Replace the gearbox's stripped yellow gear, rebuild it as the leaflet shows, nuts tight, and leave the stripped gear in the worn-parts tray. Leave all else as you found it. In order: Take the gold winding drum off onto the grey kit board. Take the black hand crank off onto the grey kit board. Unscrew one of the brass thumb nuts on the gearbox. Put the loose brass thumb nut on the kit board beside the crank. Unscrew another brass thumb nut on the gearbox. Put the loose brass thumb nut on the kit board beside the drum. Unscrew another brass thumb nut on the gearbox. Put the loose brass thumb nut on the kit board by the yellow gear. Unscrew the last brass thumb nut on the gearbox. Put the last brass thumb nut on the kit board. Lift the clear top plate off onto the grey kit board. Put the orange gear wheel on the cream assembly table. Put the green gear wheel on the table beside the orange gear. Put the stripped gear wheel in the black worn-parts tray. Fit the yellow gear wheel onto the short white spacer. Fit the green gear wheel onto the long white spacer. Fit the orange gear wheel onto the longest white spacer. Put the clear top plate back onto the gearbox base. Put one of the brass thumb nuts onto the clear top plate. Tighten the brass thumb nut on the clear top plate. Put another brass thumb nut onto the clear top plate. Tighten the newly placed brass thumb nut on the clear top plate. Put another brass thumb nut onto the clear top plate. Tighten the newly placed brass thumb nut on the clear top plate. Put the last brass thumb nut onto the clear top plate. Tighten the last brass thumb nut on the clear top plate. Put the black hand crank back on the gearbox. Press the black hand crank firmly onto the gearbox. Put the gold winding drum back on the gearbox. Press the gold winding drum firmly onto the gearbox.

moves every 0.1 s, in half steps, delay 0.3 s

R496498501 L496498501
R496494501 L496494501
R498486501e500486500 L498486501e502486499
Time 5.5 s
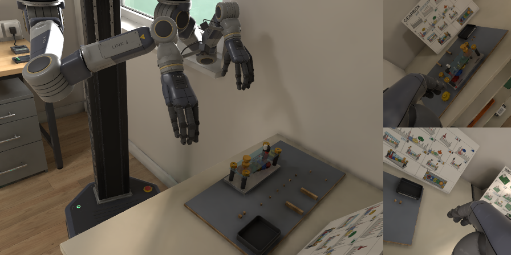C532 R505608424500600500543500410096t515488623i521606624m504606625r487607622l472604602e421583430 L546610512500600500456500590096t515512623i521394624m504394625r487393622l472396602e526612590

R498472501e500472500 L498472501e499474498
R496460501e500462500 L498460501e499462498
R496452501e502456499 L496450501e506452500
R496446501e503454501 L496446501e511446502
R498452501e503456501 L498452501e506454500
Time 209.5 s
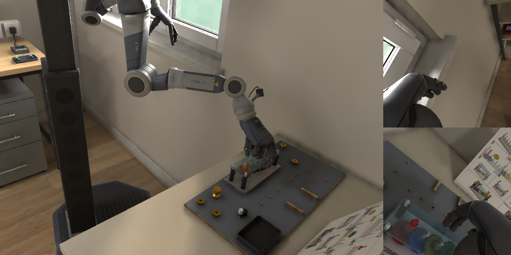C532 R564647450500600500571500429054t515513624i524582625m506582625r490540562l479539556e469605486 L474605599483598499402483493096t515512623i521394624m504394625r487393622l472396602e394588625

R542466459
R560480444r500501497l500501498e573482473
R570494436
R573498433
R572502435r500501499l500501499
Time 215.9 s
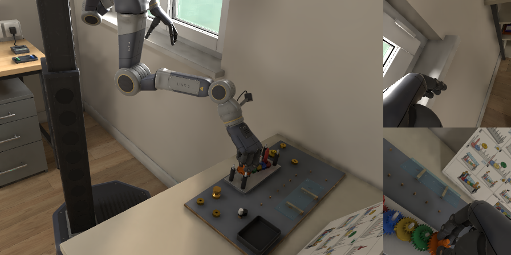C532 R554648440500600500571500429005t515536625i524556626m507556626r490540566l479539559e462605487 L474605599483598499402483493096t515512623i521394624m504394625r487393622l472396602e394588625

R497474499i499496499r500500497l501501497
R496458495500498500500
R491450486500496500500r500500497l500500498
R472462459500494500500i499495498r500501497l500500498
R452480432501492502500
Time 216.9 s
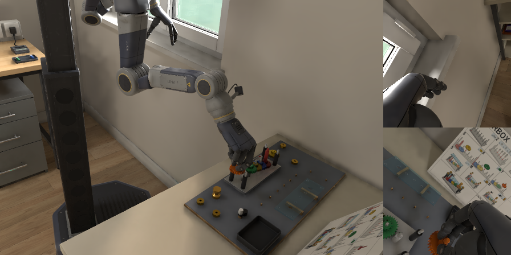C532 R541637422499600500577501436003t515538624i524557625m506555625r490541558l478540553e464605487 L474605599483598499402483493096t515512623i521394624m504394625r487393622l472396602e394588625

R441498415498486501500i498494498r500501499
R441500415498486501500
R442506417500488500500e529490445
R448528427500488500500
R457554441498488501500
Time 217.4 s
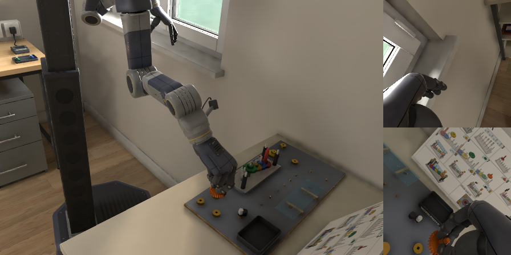C532 R526638398500600500584500446002t515539624i524557625m506555625r490543556l478542551e473604478 L474605599483598498402483493096t515512623i521394624m504394625r487393622l472396602e394588625

R477576466498490501500
R491586488498492501500
R496576499498492501500
R496556501500494500500
R498532501
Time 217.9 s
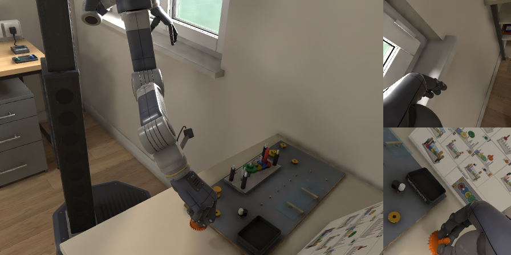C532 R517654385500600500589500455002t515538624i524557625m506555625r490543556l478542551e476602469 L474605599483598499402483493096t515512623i521394624m504394625r487393622l472396602e395588625

R500516500t500509497m500496498
Rt500507498i499494498m500497499
R498500501
hold
Ri498495498
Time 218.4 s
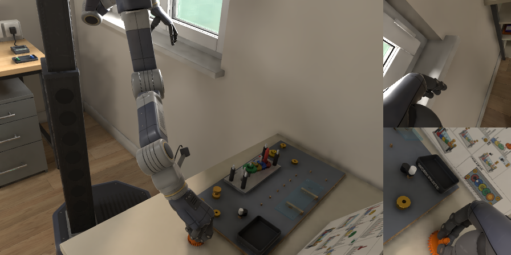C532 R517663385500600500590500457003t515538624i524557625m506555625r490543556l478542551e476601467 L474605599483598499402483493096t515512623i521394624m504394625r487393622l472396602e395588625

Rt500506498i499496499m500497499
Rt500502500i500499500m500499500
Rt500499500i500501500m500501500
Rt500498500i500502500m500502500
Rt500497500i500503500m500504500
Rt500496500i500504500m500505500
R498500501t500494500i500505500m500507500r500499502l501498502
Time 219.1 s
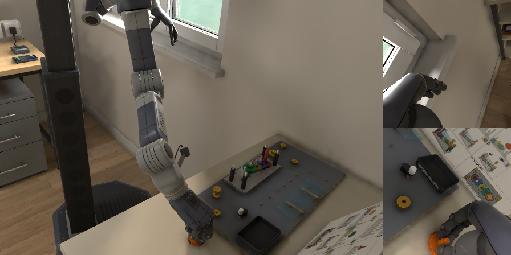C532 R517663385500600500590500457006t515537625i524558626m506556626r490543556l478542551e476601467 L474605599483598499402483493096t515512623i521394624m504394625r487393622l472396602e395588625

Rt500494500i499503500m500504500r500498506l501497503
Rt500495500i499501500r500499504l500499504
Rt500499500r500499503l500499503
R498496501t500501500r500500502l500500502
R498482501i500499500l500500502
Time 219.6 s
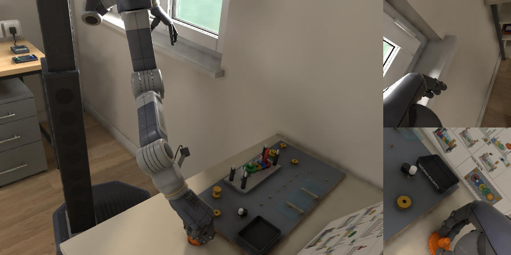C532 R517663385500600500590500457018t515530625i524563626m506563626r490541561l479539554e476601467 L474605599483598499402483493096t515512623i521394624m504394625r487393622l472396602e395588625

R500460500r500500502
R500434500r500500502l501500502
R497418499l501500502
R496418499r500500502
R498428501l500500502
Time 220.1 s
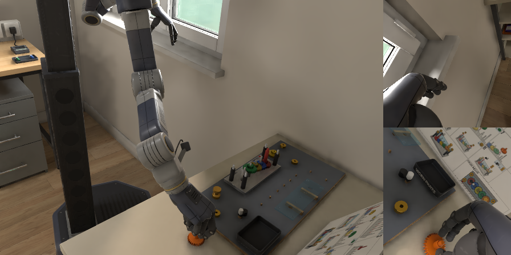C532 R517654385500600500590500457016t515531625i524562626m506563626r490541563l478539557e476602468 L474605599483598499402483492096t515512623i521394624m504394625r487393622l472396602e395588625

R500456500
Rr500499501
hold
hold
Ri500501500
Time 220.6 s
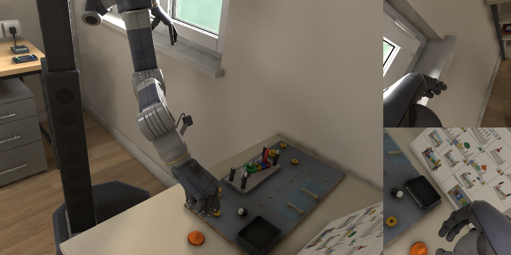C532 R517640385500600500590500457016t515531625i524562626m506563626r490541565l479539560e477601467 L474605599483598499402483493096t515512623i521394624m504394625r487393622l472396602e395588625

Rt500496501i500507502m499496497
Rt500483502i498521503m499485485
Rt500468501i497534501m499480467
Rt500463498i494535497m500488459
Rt500472496i494523495m500496466
Ri495511497m501501482
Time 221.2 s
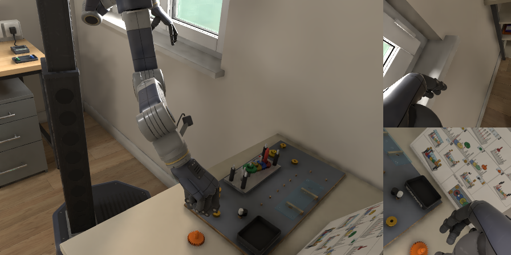C532 R517640385500600500590500457035t515515627i522583629m505548609r490540566l479539560e477601467 L474605599483598499402483493096t515512623i521394624m504394625r487393622l472396602e395588625

Rm501500493
hold
R499498504t500504501i499496501
R512498521t500512501i499489501
R527498539t500513501i499488501
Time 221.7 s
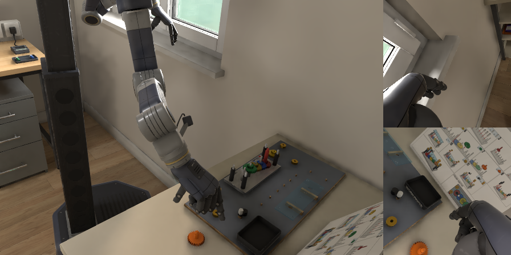C532 R517640385500600500590500457072t515488623i516605624m506544575r490540566l479539560e477601467 L474605599483598499402483493096t515512623i521394624m504394625r487393622l472396602e395588625

R533498550t500512498i500490499
R534500552t500510493i500490490
R534500552t501512486i501489484
R533498550t501511485i501490484
R535498549t501512489i501491491
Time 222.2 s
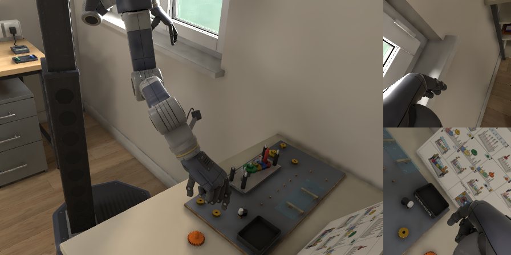C532 R524640396500600500590500457046t515505622i515587624m506544575r490540566l479539560e475603474 L474605599483598499402483493096t515512623i521394624m504394625r487393622l472396602e395588625

R536500551t501512495i501489497
R533500550t501509498
R533498550t501503499
R533498550
R534500552t500499500
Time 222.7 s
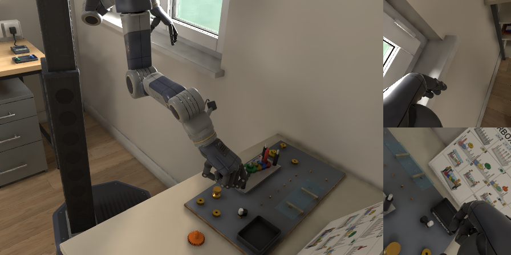C532 R534640410500600500590500457019t517523607i517570608m506544575r490540566l479539560e470605482 L474605599483598499402483493096t515512623i521394624m504394625r487393622l472396602e395588625

R533500550
R533500550t499499500i500498500
R533500550t500502499i501496499m500500498r500501498l500500498
R535498549t500501500i500499500m500500499r499500500l501500500
R533498550t501502500i500501500
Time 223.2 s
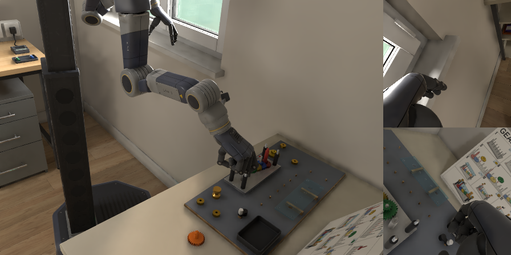C532 R544640424500600500590500457018t517523607i517568608m506544575r490540566l479539560e466605485 L474605599483598499402483493096t515512623i521394624m504394625r487393622l472396602e395588625

R533500550t500501500m500500501r500500501l500500501
R534502552t500501500
R532504548
R526518537
R518530525
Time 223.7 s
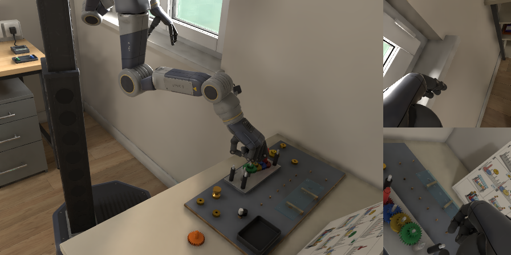C532 R554640438500600500590500457015t517525606i517568608m507544574r490540566l479539560e465605486 L474605599483598499402483492096t515512623i521394624m504394625r487393622l472396602e395588625

R507526514
R501516504
R497508499
R497502499
hold
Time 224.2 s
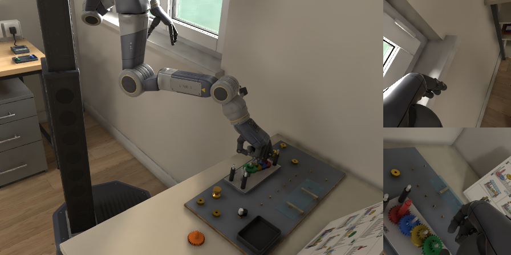C532 R559646444500600500590500457015t517526606i517568608m507544574r490540566l478539560e465605486 L474605599483598499402483493096t515512623i521394624m504394625r487393622l472396602e395588625

hold
R500522500
R500544500
R499542498
R499526498499498498500
R497512499
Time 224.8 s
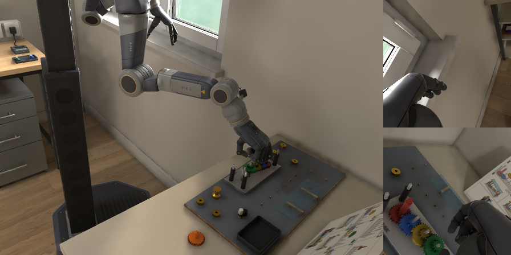C532 R559650444500600500590500457015t517526606i517568608m507544574r490540566l478539560e465606486 L474605599483598499402483493096t515512623i521394624m504394625r487393622l472396602e395588625

hold
hold
Rt500504500i500496500
Rt500505500i500495500
hold
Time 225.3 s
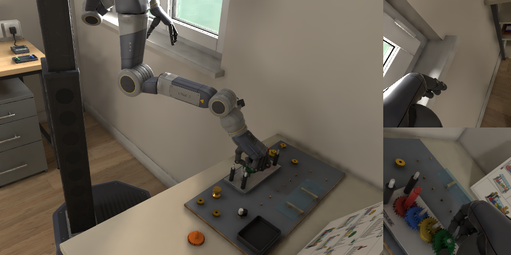C532 R559655444500600500591500458015t517526606i517568608m507544574r490540566l478539560e464606486 L474605599483598499402483493096t515512623i521394624m504394625r487393622l472396602e395588625

Ri501495500
Rt500497500i501495500
Ri500497500
Rt500501499i500499499m500500499l500500499
Rt500503499i500498498m500500497r500500497l501500497
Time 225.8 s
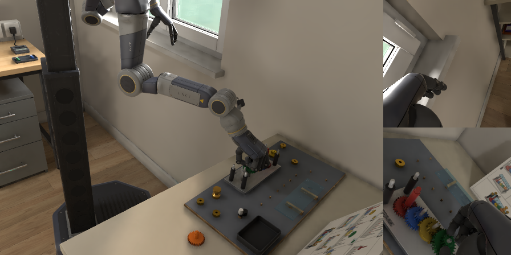C532 R559655444500600500591500458008t517529607i518562608m507544574r490540566l478539560e464606486 L474605599483598499402483493096t515512623i521394624m504394625r487393622l472396602e395588625

Rt501504499
Ri500497499m500500497r500500497
R500496500m500500497r500500497l500500498
R500486500t500501499m500500497
R500472500m500500497r500501498l500501498
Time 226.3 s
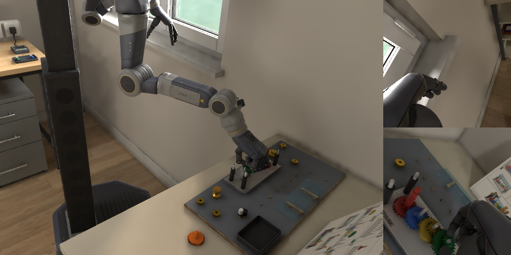C532 R559655444500600500591500458007t518530606i518561608m507544571r490540563l479539557e464606486 L474605599483598499402483493096t515512623i521394624m504394625r487393622l472396602e395588625

R497454499i501496498
R490440491t500502499r500501498l500501499
R460452468m500500499
R433472446t499502499l500500499
R418488434m500500499r499501499
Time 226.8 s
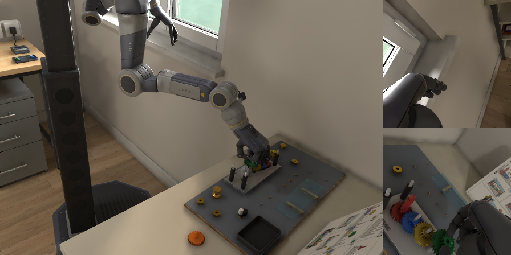C532 R559646443501600500591499458007t518530606i518561608m507544567r490541560l479540555e465606486 L474605599483598499402483493096t515512623i521394624m504394625r487393622l472396602e395588625

R414496429m500500498r499501499l500501499
R416498428r500501499l500501499
R416500428t500502499
R416500428
R414500429
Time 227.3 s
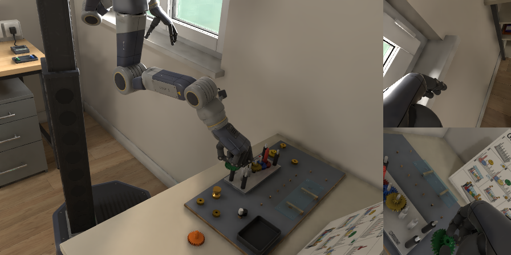C532 R537642426501600500591499458007t517531606i518561608m507544565r490542558l478541553e460606489 L474605599483598499402483492096t515512623i521394624m504394625r487393622l472396602e395588625

R414500429
R417504430
R423520435
R433542444
R455572465
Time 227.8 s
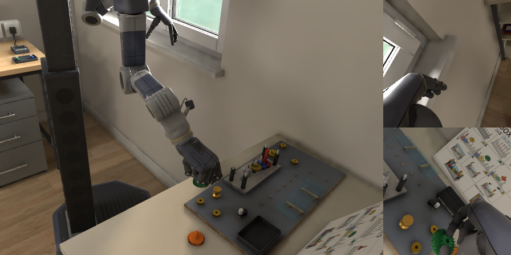C532 R514642406501600500591499458007t518531607i518561608m507544565r490542558l478541553e466605486 L474605599483598498402483493096t515512623i521394624m504394625r487393622l472396602e395588625

R480592486
R494584496
R498562501
R498538501
R498520501
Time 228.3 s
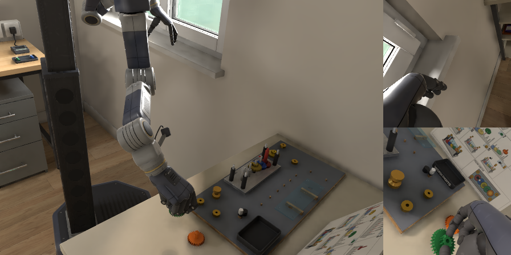C532 R504661398500600500591500458007t518531607i518561608m507544565r490542558l478541553e469605481 L474605599483598499402483493096t515512623i521394624m504394625r487393622l472396602e395588625

R500508500
hold
R498500501
hold
Ri501497499r500500499
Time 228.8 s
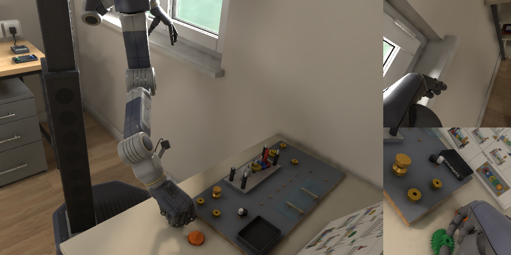C532 R504667398500600500591500458007t518531607i518561608m507544565r490542558l478541553e470605481 L474605599483598499402483493096t515512623i521394624m504394625r487393622l472396602e395588625

Rt500501500i500499500
Rt500499500i500501500r500500501
Rt500497500i500502500r500500501
Rt500496501i500503500
Rt500495501i500504499
Rt500497500i499505500m500500504r500499503l501498502
Ri499503500m500500506r500498503l500498503
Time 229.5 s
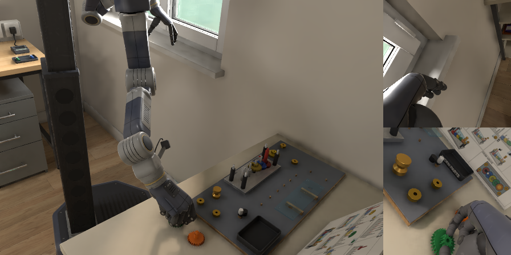C532 R504667398500600500591500458009t518529607i518563608m507544565r490542559l478541553e469605481 L474605599483598499402483493096t515512623i521394624m504394625r487393622l472396602e395588625

R500496500m500500506r500498504l500499502
R500482500m500500505r500498503l500500502
R498464501m500500504r500499503
R498438501l500500502
R501418502r500500502
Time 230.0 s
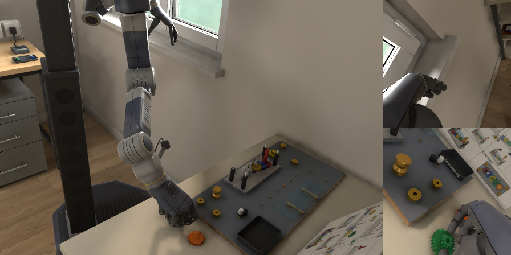C532 R504667398500600500591500458015t518525607i517568608m507544571r490540562l478540555e469605481 L474605599483598499402483493096t515512623i521394624m504394625r487393622l472396602e395588625

R513410512r500501501l500500502
R529412526r500501501l501499502
R553436545
R569464560
R578486567
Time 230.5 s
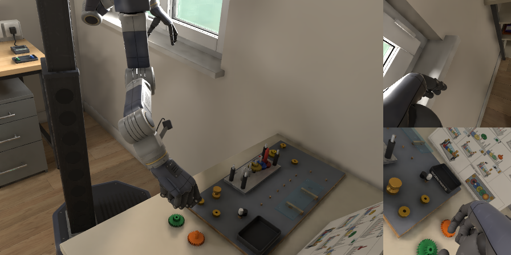C532 R506647400500600499591499458015t518525607i517568608m507544574r491540565l478540558e468605483 L474605599483598499402483493096t515512623i521394624m504394625r487393622l472396602e395588625

R580496569
R580500569
R580500569
R579500571
R581498570
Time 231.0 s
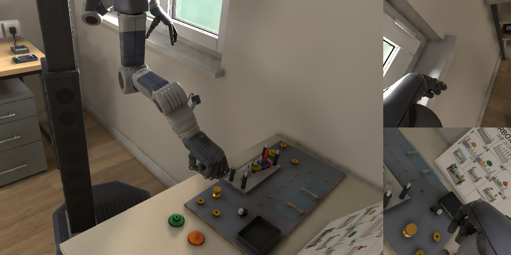C532 R527639417500600499591500458015t518525607i517568608m507544574r491540566l479539559e461606489 L474605599483598499402483493096t515512623i521394624m504394625r487393622l472396602e395588625

R580498569
R579500569
R578506567
R572512563
R550528543
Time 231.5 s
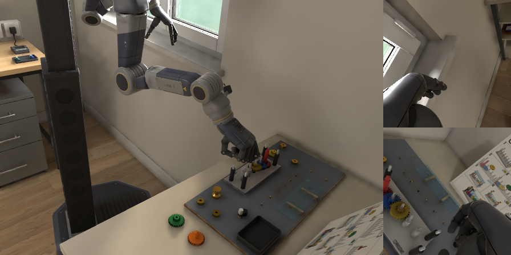C532 R550640437500600500591500458015t518525607i517568608m507544574r491540566l479539559e463606487 L474605599483598499402483493096t515512623i521394624m504394625r487393622l472396602e395588625

R525540523
R510532509
R501518502
hold
R497502499
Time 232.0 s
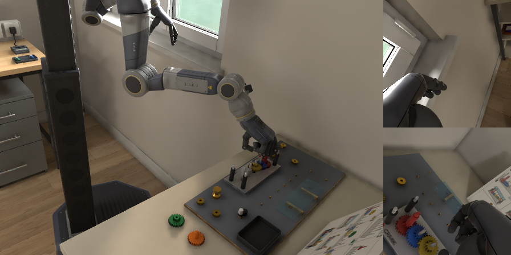C532 R565647449500600500591500458015t518525607i517568608m507544574r491540566l479539559e468605486 L474605599483598499402483493096t515512623i521394624m504394625r487393622l472396602e394588625

hold
hold
R497524499
R497546499
R497542499
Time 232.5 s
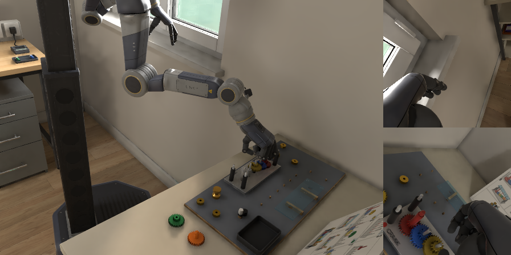C532 R565648449500600500591500458015t518525607i517568608m507544574r491540566l479539559e468605486 L474605599483598499402483493096t515512623i521394624m504394625r487393622l472396602e395588625

R497526499500502500500t500505500i500495500
R498512501
Rt500505500i501494500
Rt500501500i501494500
R497498499t500497499i501494499
